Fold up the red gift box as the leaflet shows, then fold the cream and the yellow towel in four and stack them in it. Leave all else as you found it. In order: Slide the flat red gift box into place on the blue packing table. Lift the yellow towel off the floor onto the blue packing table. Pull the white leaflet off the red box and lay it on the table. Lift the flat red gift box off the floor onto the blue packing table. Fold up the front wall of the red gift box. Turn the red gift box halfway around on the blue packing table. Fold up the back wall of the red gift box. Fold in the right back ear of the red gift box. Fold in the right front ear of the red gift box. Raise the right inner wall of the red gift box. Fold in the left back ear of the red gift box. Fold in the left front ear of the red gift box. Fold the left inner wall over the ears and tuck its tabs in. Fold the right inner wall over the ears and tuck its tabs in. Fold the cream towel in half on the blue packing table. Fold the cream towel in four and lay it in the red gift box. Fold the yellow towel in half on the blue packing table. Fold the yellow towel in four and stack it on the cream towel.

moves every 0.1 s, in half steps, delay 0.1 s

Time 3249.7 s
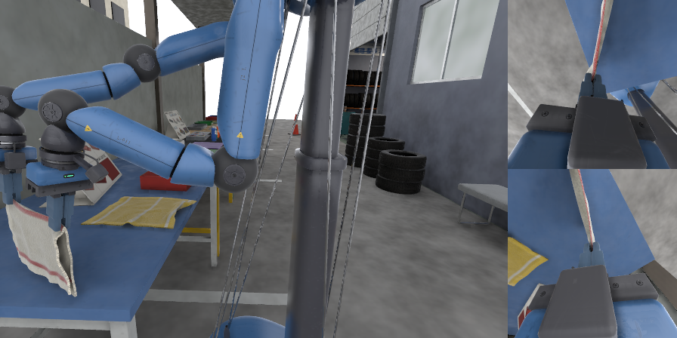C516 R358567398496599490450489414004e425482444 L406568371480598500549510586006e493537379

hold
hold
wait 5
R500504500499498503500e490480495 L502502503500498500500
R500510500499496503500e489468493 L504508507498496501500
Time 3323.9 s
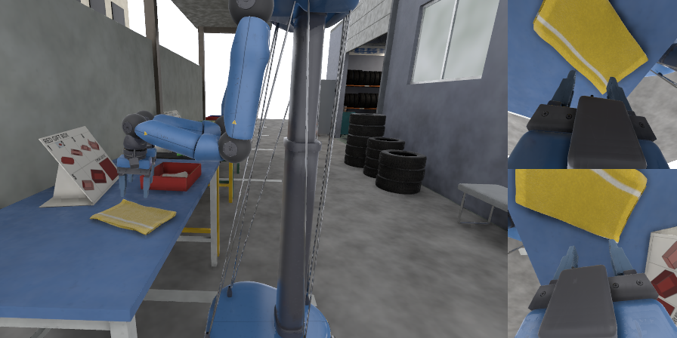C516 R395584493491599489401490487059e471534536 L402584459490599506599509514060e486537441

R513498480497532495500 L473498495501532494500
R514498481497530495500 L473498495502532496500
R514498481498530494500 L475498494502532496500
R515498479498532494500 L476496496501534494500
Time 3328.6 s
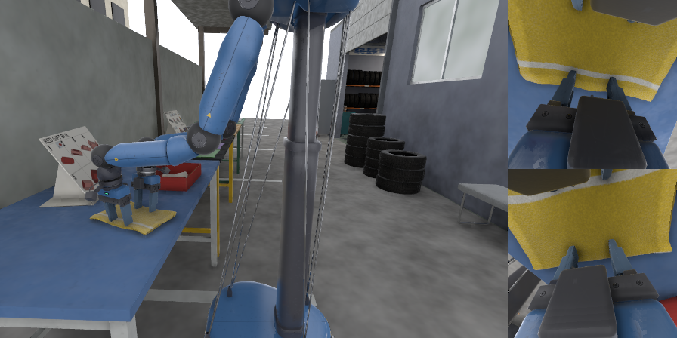C516 R401607482495599487408500538059e470533532 L391607457505599513592500462060e465531442

L501504502500500500500
R499502498
R499502498500500500497 L502504499500500500497
hold
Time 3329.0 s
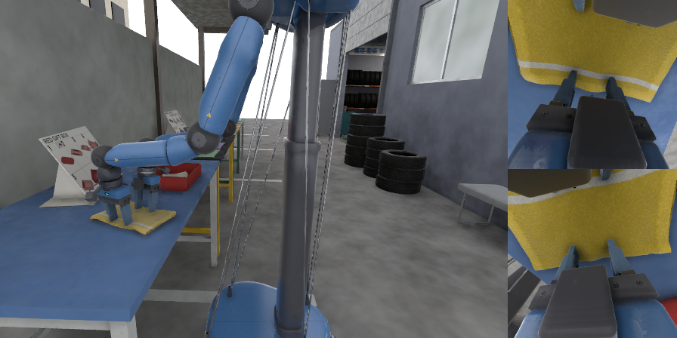C516 R401608482495599487408500538054e470533532 L391608457505599513593500462055e465531442

R500504500500500500497 L500504500500500500497
L500506500
R500502500500500500497 L500506500500500500497
hold
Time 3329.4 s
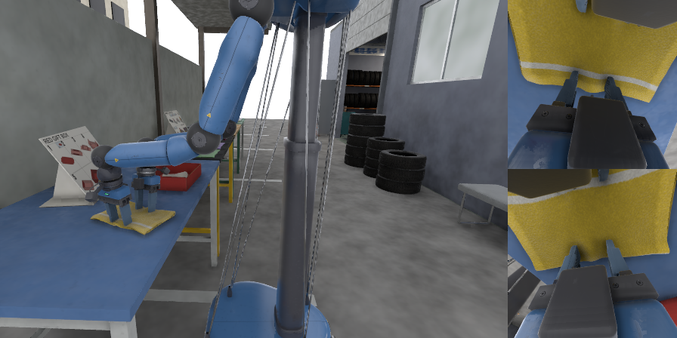C516 R401608482495599487408500538048e470533532 L391608457505599513593501462049e465531442

R500504500500500500497 L503506501500500500497
hold
R500504500500500500497 L502506499499500498497
hold
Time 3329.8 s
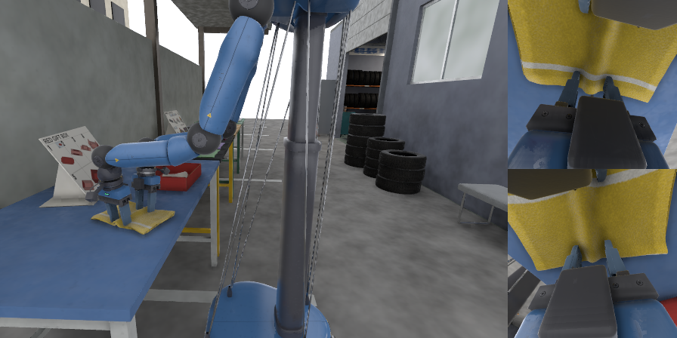C516 R401608482495599487408500538043e470533532 L391608457505599513593500462044e465531442

R500504500500500500497 L501506502502500499497
hold
R500504500500500500497 L502506499500502500497
hold
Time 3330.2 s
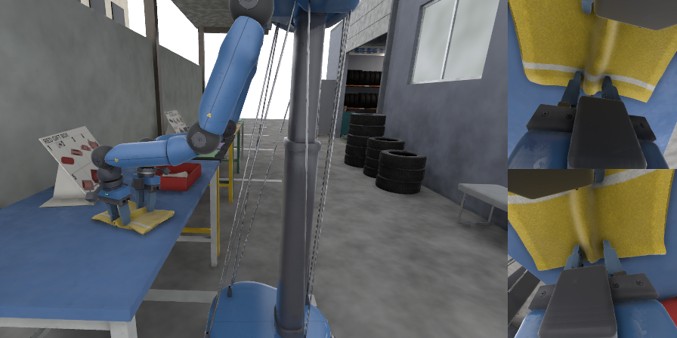C516 R401608482495599487408500538037e470533532 L391608457505599513592501462039e465531442

R500504500500500500497 L500506500500500500497
hold
R500502500500500500497 L502506499501500497497
hold
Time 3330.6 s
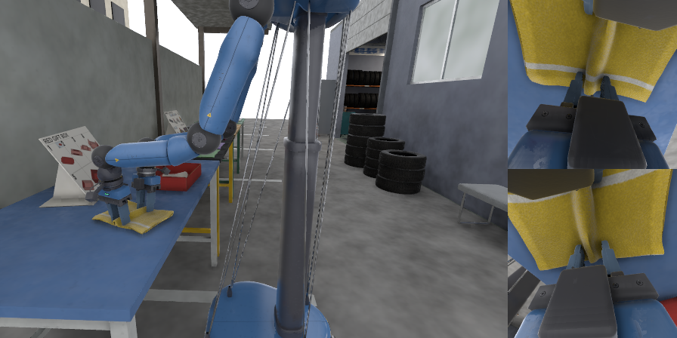C516 R401608482494599487408500538032e470533532 L391608457505599513592501462033e465531442

R498504501500500500497 L503508501500500500497
hold
R500504500500500500497 L502506499500500500497
hold
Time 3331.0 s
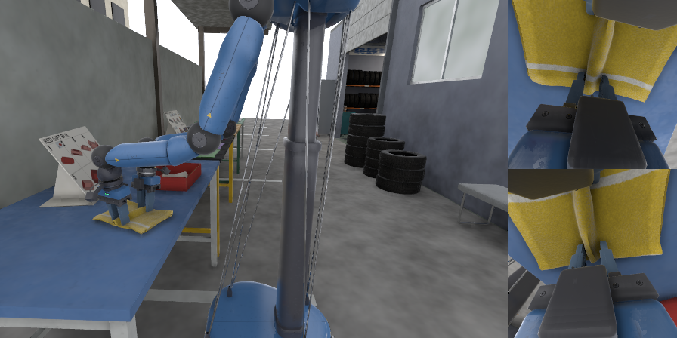C516 R401608482494599487408500538027e470533532 L391608457504599513592501462029e465531442

R498504501499500498497 L500506500501500497497
R498506501
R500506500500500500497 L503508501500500500497
hold
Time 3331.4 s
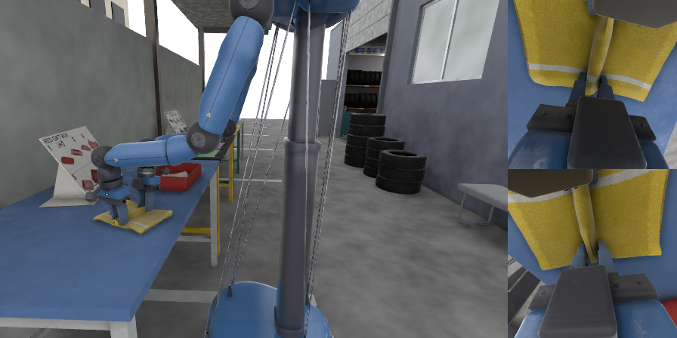C516 R401608482495599487408500538022e470533532 L391608457505599513593501462024e465531442

R500506500500500500497 L502506499500500500497
hold
R500504500500500500497 L500508500501500497497
hold
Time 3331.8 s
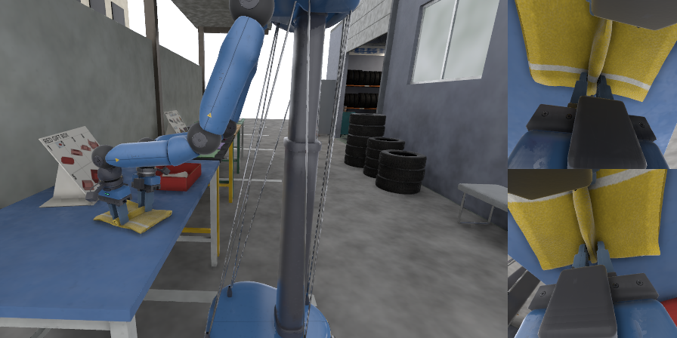C516 R401608482494599487408500538018e470533532 L391608457505599513593500462020e465531442

R500506500502500499497 L502506499500500500497
hold
R501506502500500500497 L503508501500500500497
hold
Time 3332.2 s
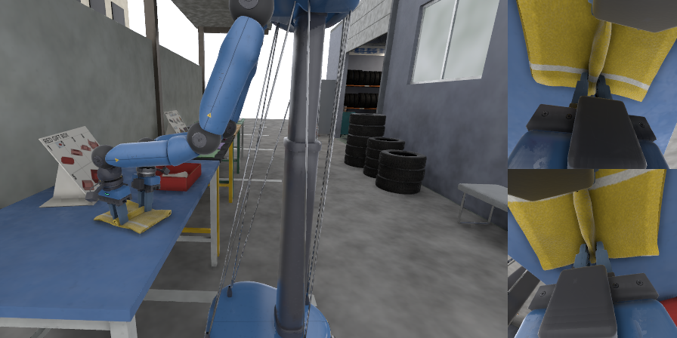C516 R401608482494599487407500538016e470533532 L391608457504599513593501462018e466531442

R499506503499500498497 L500506500
hold
hold
R500506500
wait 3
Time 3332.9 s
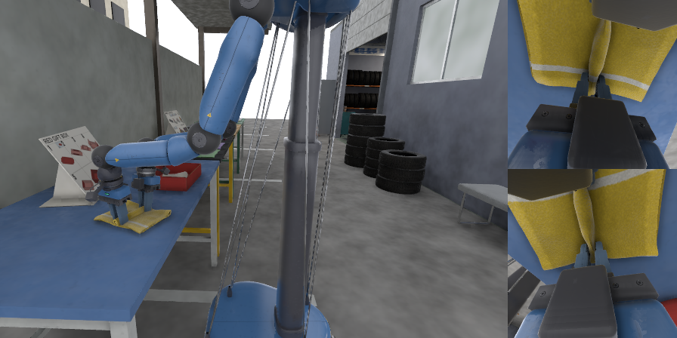C516 R401608482495599487407500538014e470533532 L391608457504599513593501462018e465531442

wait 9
R501506502500500500493 L502506499501502497491
R501506502500500500493 L502506499501502497491
R500506500500500500493 L500506500500500500491
R501504502
R501500502500500500494 L502500499
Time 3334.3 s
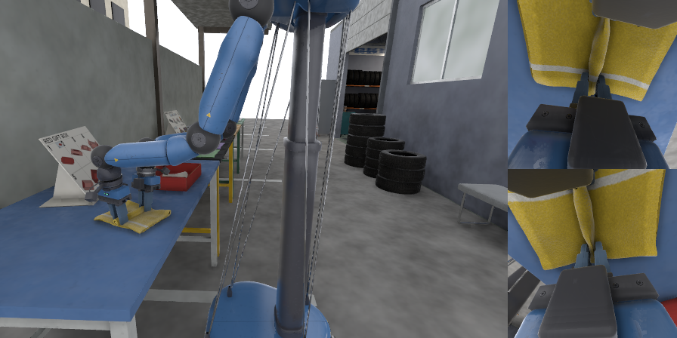C516 R401608482495599487407500538011e470533532 L391608457505599513592500462015e465531442

R501492502500500500494 L502492499500500500493
R499482503502500499495 L500484500499500498493
R499474503502500499495 L500476500499500498494
R501464502500500500495 L499466498500500500494
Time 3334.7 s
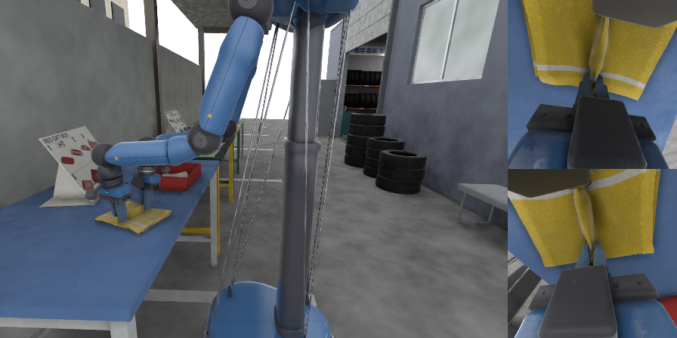C516 R401605482495599487407500538009e471533533 L391605457506599513592500462011e466532442

R501458502 L501460497502500499495
R499456503501500502500 L502456499
R499456503 L499456498500498500500
R499458506501498502500 L497458499
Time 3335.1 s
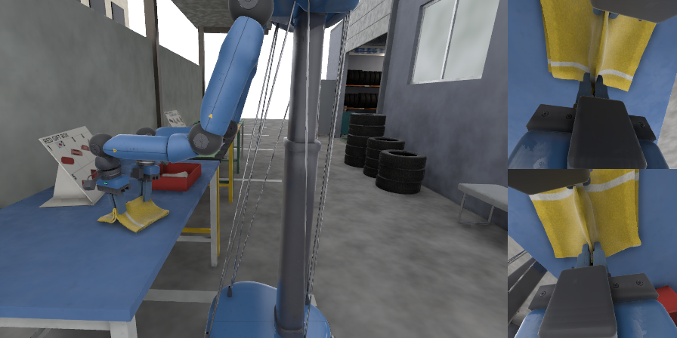C516 R401596483494599487407500538009e472534533 L391596457506599514592500462011e467532442

R497458507501496502500 L497458499499496503500
R495456508502494503500 L498458501500494504500
R494456509502494503500 L498456501499494503500
R494458509502494503500 L498456501499494503500
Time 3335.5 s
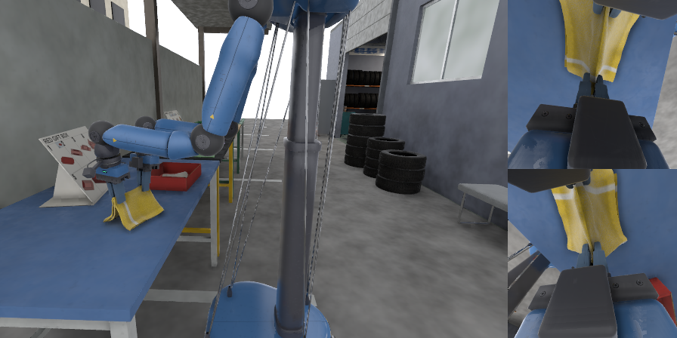C516 R400586484493599487406497534009e472534534 L391587458503599514594502465011e469533442

R493456507502492503500 L497458502500494504500
R490458511503492505500 L497458502500492504500
R488458515503490505500 L498458504500490504500
R486460516504486507500 L498458508502486506500
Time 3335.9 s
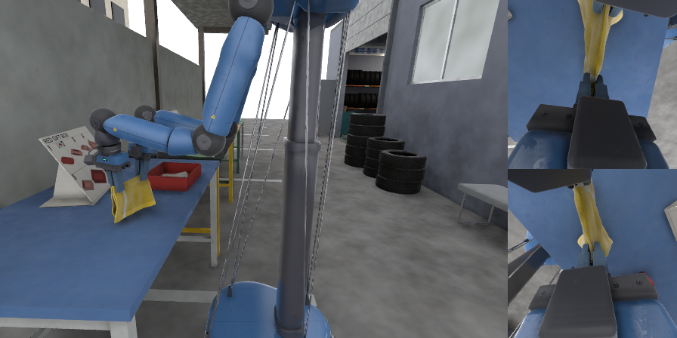C516 R398577485490599487404494529009e471534534 L390578459500599515595505470011e469533442

R484462520503484508500 L498458511501484509500
R482462521503482508500 L497460514501482509500
R481462522504482510500 L498460515501480509500
R481464522502482511500 L498460515499480510500
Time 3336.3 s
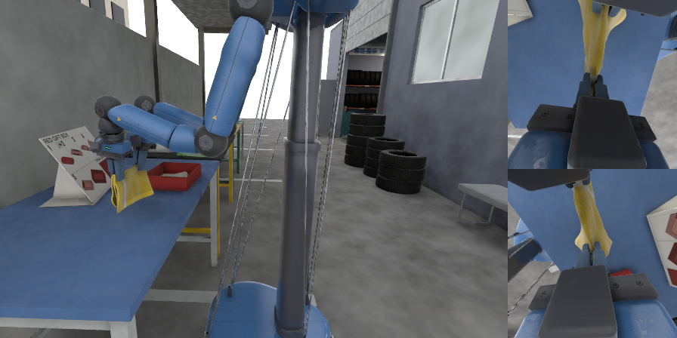C516 R395568489486598487402488517009e469533534 L390569462492598516598511482011e471533443

R481464522502480511500 L498462515499480510500
R483468518504482510500 L499468513501482509500
R485474514503486508500 L499472510502486506500
R489480512502490506500 L499478506500488504500
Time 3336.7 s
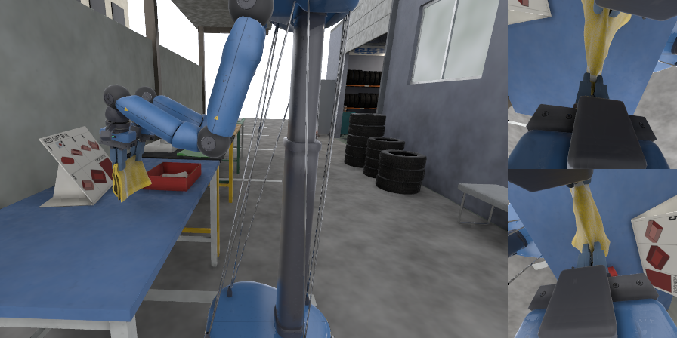C516 R391561492481597486402482505008e469533534 L390562465484598515598517494011e473534444

R492486510502494503500 L498484504500492504500
R494492506501496502500 L498492501499496503500
hold
hold
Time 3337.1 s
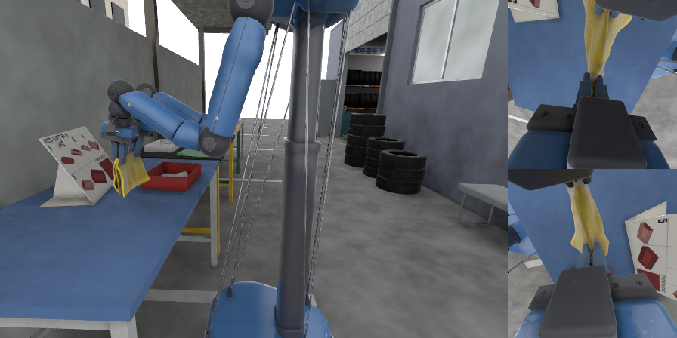C516 R390558494480597485402479500008e468533535 L390558467480597515598520499011e473534444

hold
hold
hold
hold
